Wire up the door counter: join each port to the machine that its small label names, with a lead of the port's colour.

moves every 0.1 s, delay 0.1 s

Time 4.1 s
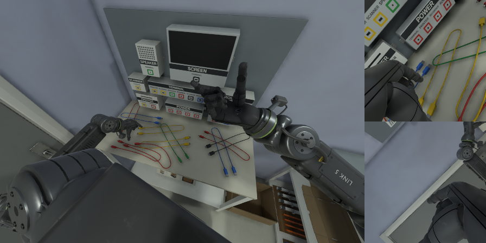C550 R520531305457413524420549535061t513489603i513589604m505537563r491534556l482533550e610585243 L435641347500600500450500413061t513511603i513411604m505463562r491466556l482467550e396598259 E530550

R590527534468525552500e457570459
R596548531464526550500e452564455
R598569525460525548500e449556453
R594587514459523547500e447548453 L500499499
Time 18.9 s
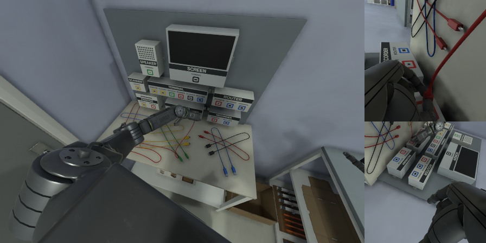C550 R635587283552542574418500557061t513489603i513589604m505537563r491534556l482533550e599607187 L523658390519576562405500530001t516469590i516450593m506462553r492465547l482465543e447603318 E530550

L498500501
hold
hold
hold
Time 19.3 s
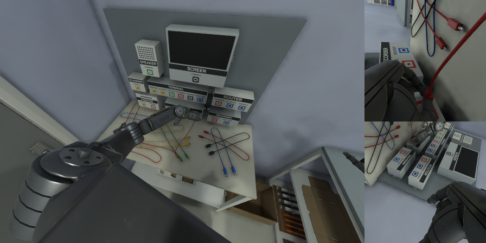C550 R635587283552542574418500557061t513489603i513589604m505537563r491534556l482533550e599607187 L523659390519576562405500530001t515469590i516450593m506462553r492465547l482465543e447603318 E530550

L499499501t504476482i507527477r499499500
hold
hold
hold
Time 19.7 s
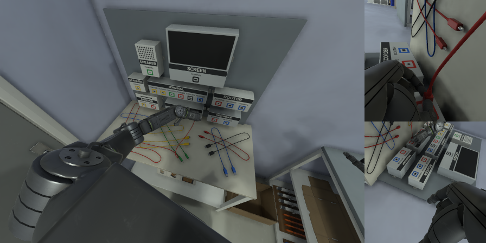C550 R635587283552542574418500557061t513489603i513589604m505537563r491534556l482533550e599607187 L523659390519576562405500530001t515469590i515450593m506462553r491464547l482465543e447603318 E530550

hold
R498499500
hold
L499499503
L499499504
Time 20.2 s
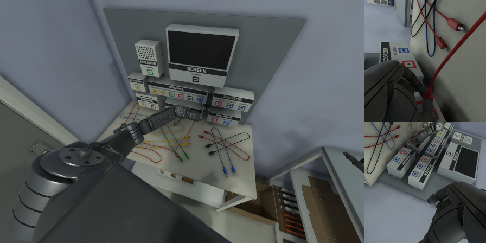C550 R635587283552542574418500557061t513489603i513589604m505537563r491534556l482533550e599607187 L523659390519576562405500530001t516469590i515450593m506462553r491464547l481465543e447603318 E530550

L499499505
L500500506
L500500506
L499500507
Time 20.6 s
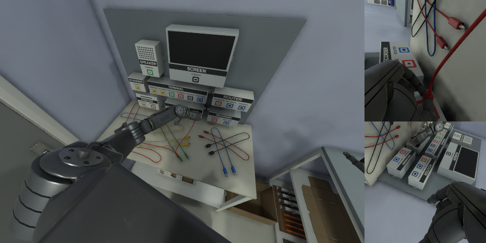C550 R635587283552542575418500557061t513489603i513589604m505537563r491534556l482533550e599607188 L523659391519576562405500530001t516470590i515450592m506462553r491464547l481465543e448603318 E530550

L499500508
L499500508
hold
hold
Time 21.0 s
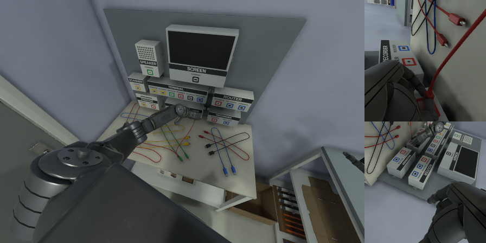C550 R635587283552542575418500557061t513489603i513589604m505537563r491534556l482533550e599607188 L523659393519576562405500530001t517470590i515450592m506462553r491464547l481465543e450603319 E530550

hold
L499499502
L499499499
hold
L498499498
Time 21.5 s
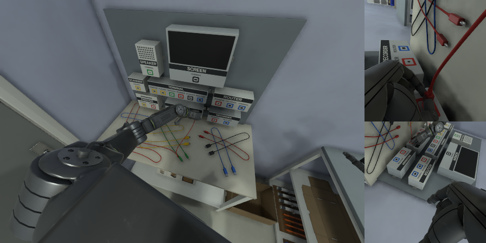C550 R635587283552542574418500557061t513489603i513589604m505537563r491534556l482533550e599607187 L523659392519576562405499530001t517470590i515450592m506462553r491464547l481465543e449603319 E530550

hold
Lt501475482i507527477
hold
hold
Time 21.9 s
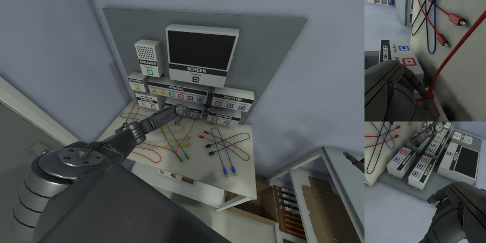C550 R634587283552542574418500557061t513489603i513589604m505537563r491534556l482533550e598607187 L523659392519576562405500530001t517470590i515450592m506462553r491464547l481465543e448603318 E530550

Lt500486492i503517490
Lt501500500i500501500
Lt501501499i500499499
Lt501502499i499498499
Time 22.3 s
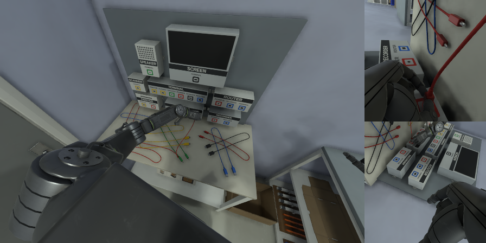C550 R634587283552542574418500557061t513489603i513589604m505537563r491534556l482533550e599607187 L523659391519576562405500530001t516470591i516450593m506462553r491464547l481465543e448603318 E530550

Lt500502499i499498499
Lt500503500i499498500
Lt499506500i499495499m500501503r500500502l500501503
Li500497499m500501506r500501503
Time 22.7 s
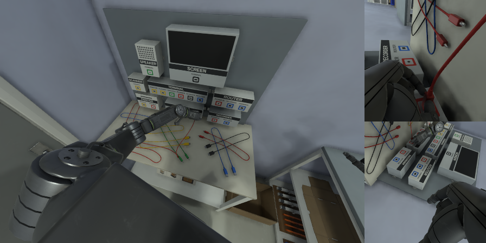C550 R635587283552542574418500557061t513489603i513589604m505537563r491534556l482533550e599607187 L523659391519576562405500530006t517473590i515447593m506462553r491464547l481465543e449603318 E530550

Lt498503500m500502506r500502506l501502505
Lm500500505l500500503
Lm499500504r500500503
Lr500500502l500500501
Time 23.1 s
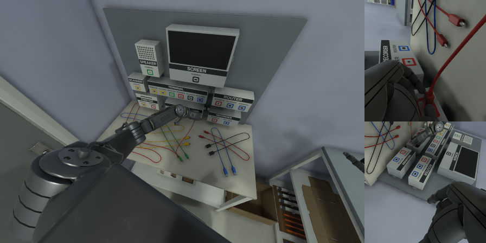C550 R635587283552542574418500557061t513489603i513589604m505537563r491534556l482533550e599607187 L523659392519576562405500530010t515477590i515444592m506464560r491466553l481466548e449603318 E530550

L498495496m500500502
L497487491r500500502l501500501
L494480483l501500501
L491477472
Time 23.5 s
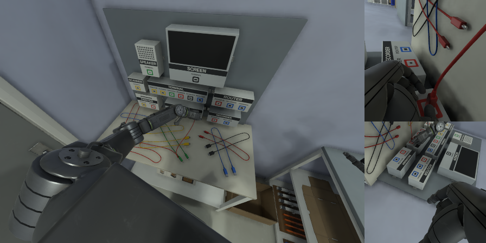C550 R634587283552542574418500557061t513489603i513589604m505537563r491534556l482533550e598607187 L523656390519576563405499530010t515477590i515444592m505464562r491466555l482466549e446602318 E530550

L488479460
L485482450l500501501
L483487444
L482493442
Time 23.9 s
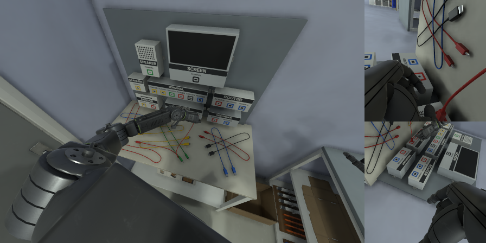C550 R635587283552542575418500557061t513489603i513589604m505537563r491534556l482533550e599607187 L519649376519575563404499529010t515477590i515444592m506464562r491466555l482467550e433601314 E530550

L484497446
L486499455
L490500468
hold
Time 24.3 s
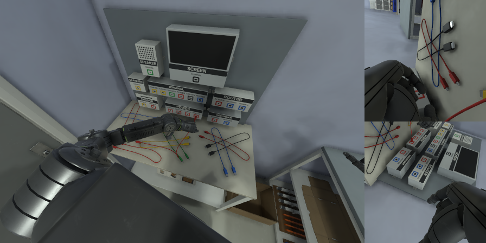C550 R635587283552542575418500557061t513489603i513589604m505537563r491534556l482533550e599607187 L514648359519575563404500530010t515477590i515444592m506464562r491466555l482467550e420601307 E530550

L498500493
hold
hold
hold
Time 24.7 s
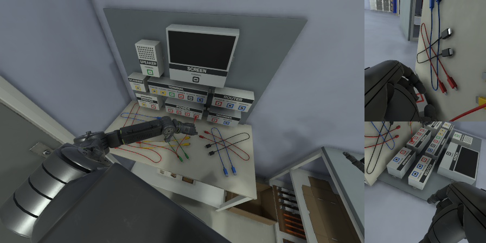C550 R635587283552542574418500557061t513489603i513589604m505537563r491534556l482533550e599607187 L513648356519576562404500530010t515477590i515444592m506464562r491466555l482467550e417601305 E530550

hold
hold
L499499499
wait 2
R499497499e499499503 L499497499e500497500
R499490499e499492502 L499491499e500491500
R499481499e500483502 L499482499e500482500
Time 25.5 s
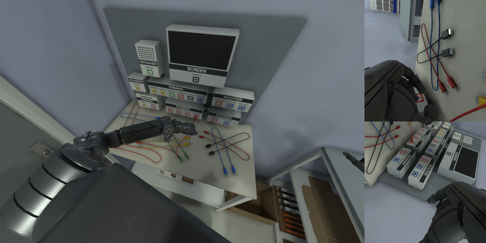C550 R635587283552542574418500557061t513489603i513589604m505537563r491534556l482533550e599607187 L513648356519576562405500530010t515477590i515444592m506464562r491466555l482467550e417601305 E530550

R499474499e501476501 L499474499e500476500
R499471499e502473501 L499471499e500473500
R499473499e500474501 L499474499e500474500
R499481499e499479500 L499481499e501479500
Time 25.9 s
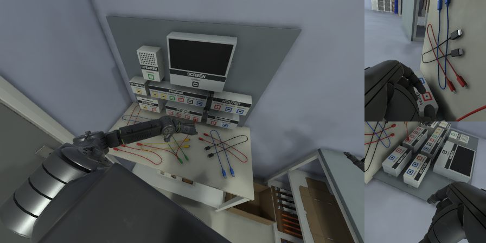C550 R635586283552542574418500557061t513489603i513589604m505537563r491534556l482533550e599608188 L513647356519576562405500530010t515477590i515444592m506464562r491466555l482467550e417602305 E530550

hold
hold
hold
hold
hold
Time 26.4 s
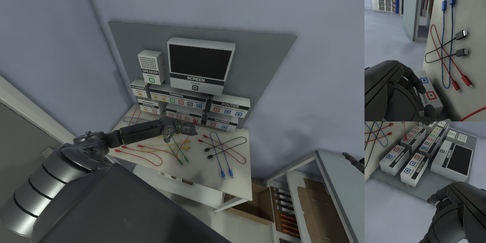C550 R635587283552542574418500557061t513489603i513589604m505537563r491534556l482533550e598607187 L513648356519576562405500530010t515477590i515444592m506464562r491466555l482467550e417601305 E530550

B500498498
B501488491
B503474479
B504460467
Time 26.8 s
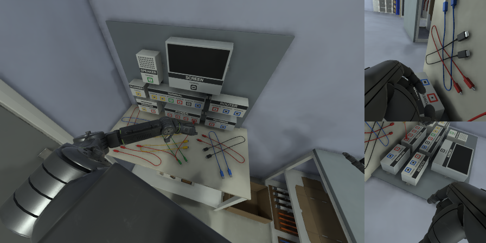C550 R635586282552542574418501557061t513489603i513589604m505537563r491534556l482533550e600607188 L514648355520576562405500530010t515477590i515444592m506464562r491466555l482467550e418601303 E530550

B505451459
B505446457
R501499497 B505447458
B504455463
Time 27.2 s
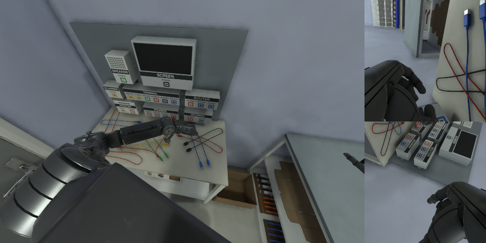C550 R635588282552543574418500557061t513489603i513589604m505537563r491534556l482533550e595607190 L512648355519576562405499530010t515477590i515444592m506464562r491466555l482467550e412601304 E530550

B503467472
B502481484
L494501502500500499500
hold
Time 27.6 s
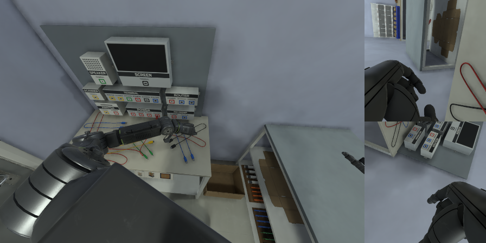C550 R633587283551542575418499557061t513489603i513589604m505537563r491534556l482533550e596607189 L511648356519576563404499530010t515477590i515444592m506464562r491466555l482467550e414601306 E530550

L498500501
hold
hold
hold
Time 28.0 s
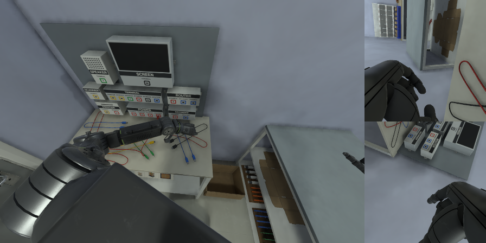C550 R635587283552542574418500557061t513489603i513589604m505537563r491534556l482533550e599607187 L513648355520576562405500530010t515477590i515444592m506464562r491466555l482467550e418601304 E530550

hold
hold
hold
hold
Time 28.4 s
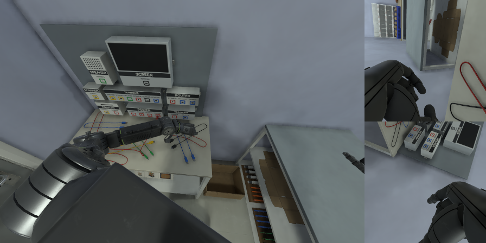C550 R635587283552542574418500557061t513489603i513589604m505537563r491534556l482533550e598607187 L513648356519576563405500530010t515477590i515444592m506464562r491466555l482467550e417601305 E530550

hold
hold
L492503504500492500500
L484507511500484500500
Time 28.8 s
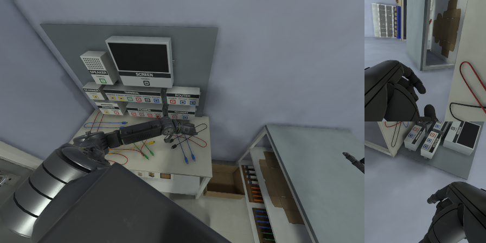C550 R635587283552542574418500557061t513489603i513589604m505537563r491534556l482533550e598607187 L513648356519576563404500529010t515477590i515444592m506464562r491466555l482467550e417601304 E530550

L475511517500476500500
L471512520500472500500
L468514522500469500500
L467515523500468500500
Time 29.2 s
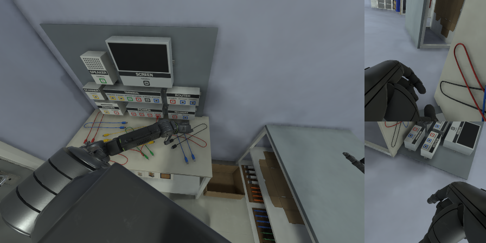C550 R635587283552542574418500557061t513489603i513589604m505537563r491534556l482533550e599607187 L504652362501576565400500502010t515477590i515444592m506464562r491466555l482467550e418607298 E530550

L467515523500467500500
L467515523501467500500
L467515523501467500500
L467515523500467501500
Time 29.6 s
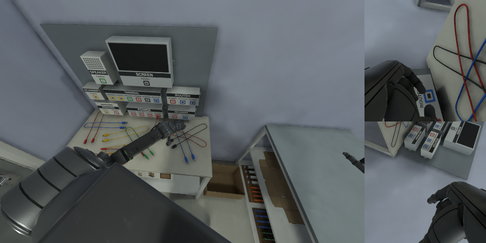C550 R635587283552542574418500557061t513489603i513589604m505537563r491534556l482533550e599607187 L492657370477576560407501464010t515477590i515444592m506464562r491466555l482467550e424616288 E530550

L469516523500467501500
L472518523500467500500
L477523522500468500500
L483526522501468500500
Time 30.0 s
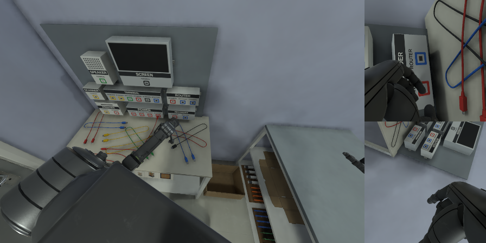C550 R635587283552542574418500557061t513489603i513589604m505537563r491534556l482533550e599607187 L481663378456577546428500431010t515477590i515444592m506464562r491466555l482467550e436623283 E530550

L489531521500468500500
L493532520500469500500e548495526
L496528517500474500500e535489532
L496521514501480501500e524486532
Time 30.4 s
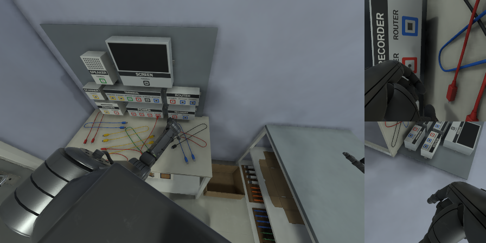C550 R635587283552542574418500557061t513489603i513589604m505537563r491534556l482533550e598607187 L476674385442577526458500409010t515477590i515444592m506464562r491466555l482467550e454624287 E530550

L497512508501488500500e514489522
L497505503500494500500e507494511
hold
hold
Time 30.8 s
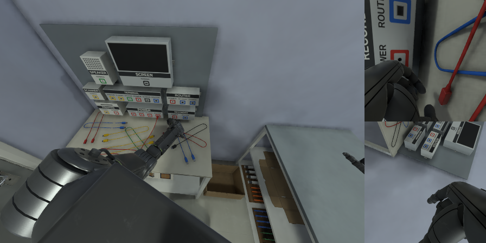C550 R634587283552542574418500557061t513489603i513589604m505537563r491534556l482533550e598607187 L475679388438577518472500404010t515477590i515444592m506464562r491466555l482467550e460621295 E530550

hold
hold
hold
L500509500500502500500
L501518500501504500500
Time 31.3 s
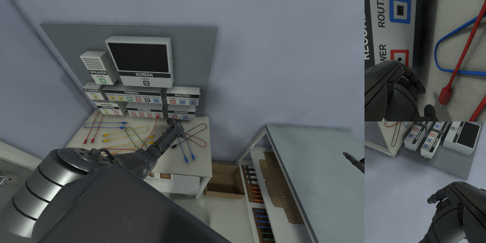C550 R634587283552542574418500557061t513489603i513589604m505537563r491534556l482533550e598607187 L475679388438577518472500404010t515477590i515444592m506464562r491466555l482467550e460621295 E530550

L501521500501505500500
L501518500
L500514500
L500511500
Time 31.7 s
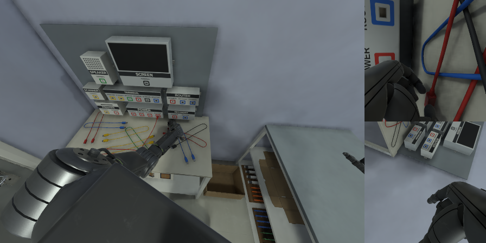C550 R634587283552542574418500557061t513489603i513589604m505537563r491534556l482533550e598607187 L476686388439576521468500405010t515477590i515444592m506464562r491466555l482467550e461620297 E530550

L499507499
hold
hold
Lt501501501
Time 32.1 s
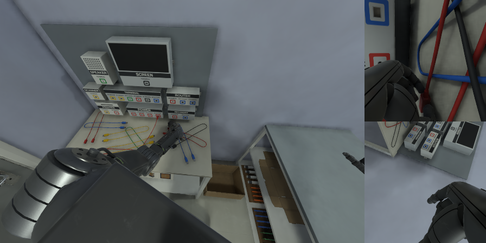C550 R635587283552542575418500557061t513489603i513589604m505537563r491534556l482533550e598607188 L476687389439576522468501405010t514476590i514444591m506464562r491466555l482467550e463619299 E530550

Li500501501
L499503499t501498501i500502501
L499502500t501496501i500504501
L499501500i500505501
Li501505500
Lt501498500i501505500
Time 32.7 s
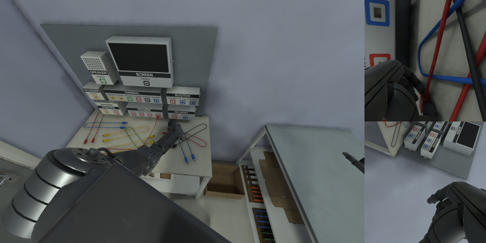C550 R635587283552542575418500557061t513489603i513589604m505537563r491534556l482533550e598607188 L476687389439576522468501405007t514474591i514446592m506464562r491466555l482467550e463619299 E530550

L498501498i501505500
Lt501503500i501505500
Li500503500
Lt501492495i501509495m500500499r500500499l501500499
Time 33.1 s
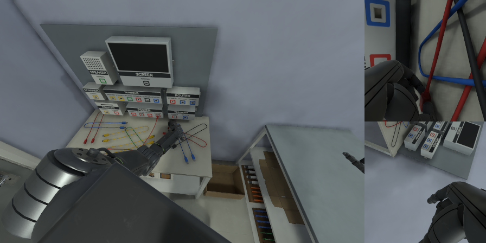C550 R635587283552542574418500557061t513489603i513589604m505537563r491534556l482533550e598607188 L476687389439576522467501405003t514473591i515450592m506464562r491466555l482467550e463619299 E530550

Lt503481489i504516488m500500497r500500497l501500498
Lt504474483i506522482
Lm500500497l501500498
Lt504474483m500500497r500500498l501500498
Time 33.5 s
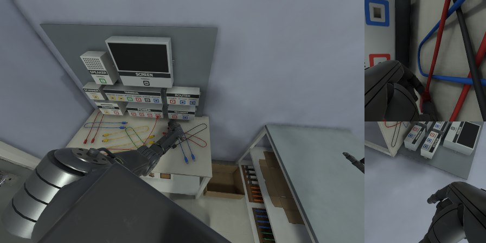C550 R635587283552542574418500557061t513489603i513589604m505537563r491534556l482533550e598607187 L476687389439576522467501405002t515473590i515452591m506464560r491466553l482467548e463619298 E530550

Li506523481r500500498
L500501499m500500497r500500498l500500498
L507500497
L515498494t504475482i506523480m500500497r500500498l500500498
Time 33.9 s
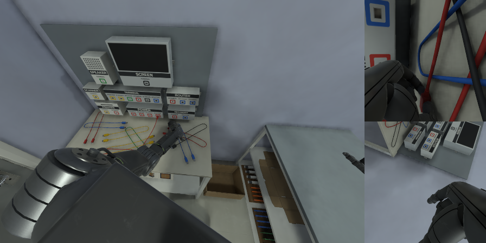C550 R635587283552542575418500557061t513489603i513589604m505537563r491534556l482533550e598607188 L476687389439576522467501405002t515472590i515451592m506464557r492466551l483467546e463619299 E530550

L522494491
L523488491
L516477493t503477484i505522483m500499498r500499498l500499499
L509467495500501500500t503481488i504519487l500499498e488504495
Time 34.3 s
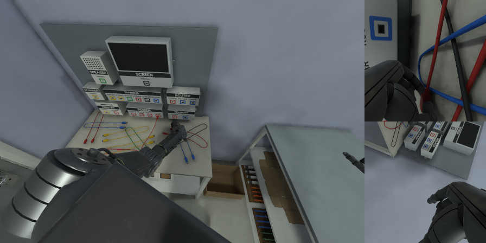C550 R635587283552542574418500557061t513489603i513589604m505537563r491534556l482533550e598607187 L482685386439576521467501405001t515471590i515451592m506464554r492466549l482467544e465620296 E530550

L502460496500504500500t502485492i503515491m500499498r500499498e478505495
L499460497500509500500t502483490i503516489m500499499l500499499e472504494
L495469496500517501500t503481488i504518487r500499499e465505491
L493479495500524501500t503478486i505521485l500499500
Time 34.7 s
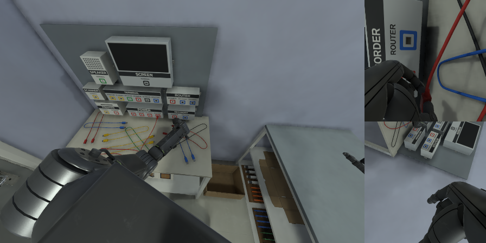C550 R634587283552542575418500557061t513489603i513589604m505537563r491534556l482533550e598607187 L485673385440576524463501407002t515472591i516452592m506462552r492465547l482466543e459622294 E530550

L493488496501529502500t504476484i505522482m500500501
L494494499501532501500t504474481i506524479r500499500
L496500503501533501500t504473480i506525478
L498504507501533501500
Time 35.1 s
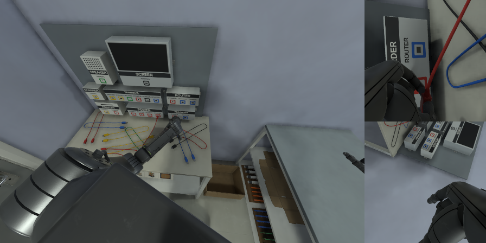C550 R635587283552542575418500557061t513489603i513589604m505537563r491534556l482533550e598607187 L484667385449575543436500423002t515472591i515452592m506462552r492464547l482465542e444622291 E530550

L499506510501532500500
L499507512501530500500
L498504509501521499500
L497502505
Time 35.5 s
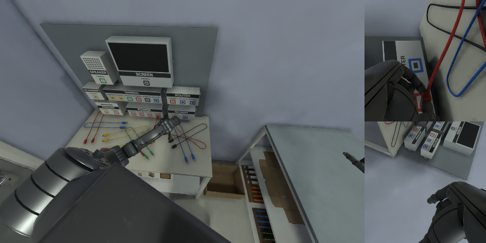C550 R635587283552542574418500557061t513489603i513589604m505537563r491534556l482533550e599607187 L485669388469574560411500454002t514471591i516451593m506462553r492464547l482465543e431615298 E530550

hold
Lt504477483i505523481m500500499
Lt503481488i504519486r499499498l500499499
Lt503486491i503515489
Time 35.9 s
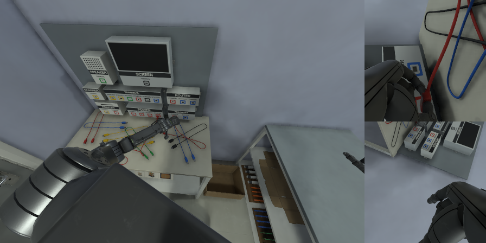C550 R635587283552542574418500557061t513489603i513589604m505537563r491534556l482533550e599607187 L485670389475574563407501462002t514471591i516451593m506462553r492464547l482465543e429612300 E530550

Lt503486492i503514490r500500499e506505495
Ll500500501e512513488
Le519519481
Le524522479
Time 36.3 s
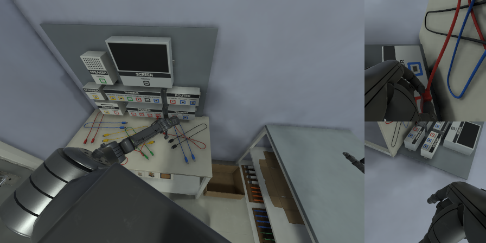C550 R635587283552542574418500557061t513489603i513589604m505537563r491534556l482533550e599607187 L485670389475574563407501462002t515472591i515452593m506462552r492464546l481464542e430613299 E530550

Le528521478
L499499499500500501500t502483490i504516489m500500501r500500501e530519480
L499500499t503479487i505519486e523513486
Lt502482489i504517488e514507493
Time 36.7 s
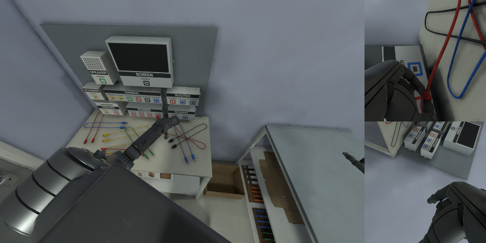C550 R635587283552542574418500557061t513489603i513589604m505537563r491534556l482533550e598607187 L485670390475574562407501462002t515472591i515452592m506462552r492464546l481464543e438620291 E530550

Lt501486492i503514491
hold
hold
L501501504501512500500
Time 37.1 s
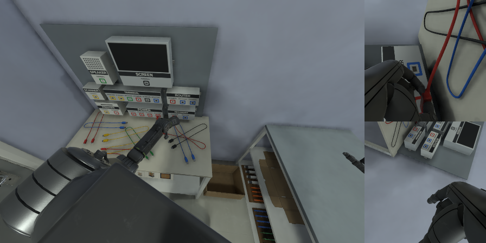C550 R635587283552542574418500557061t513489603i513589604m505537563r491534556l482533550e598607187 L484670390475574562407500462002t515472591i515452592m506462553r492464547l481464543e442622289 E530550

L503504509501523499500
L499506513501529500500t502484491i503515490e465459550
L493507515500527500500t503481488i504518487e481464545
L492505515500524501500t503479487i504520485e501478531
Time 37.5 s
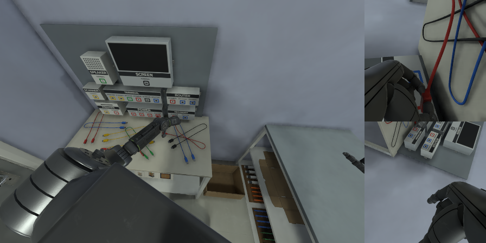C550 R635587283552542575418500557061t513489603i513589604m505537563r491534556l482533550e598607188 L487671392489573567401500483002t515472591i515452592m506462553r492464547l481464543e433615299 E530550

L496502512501521500500t503476484i505522482
L500500507501515499500t503478486i505520484
Lt502483490i503517489m500500499r500500499l500500499
Lt502486492i503514491
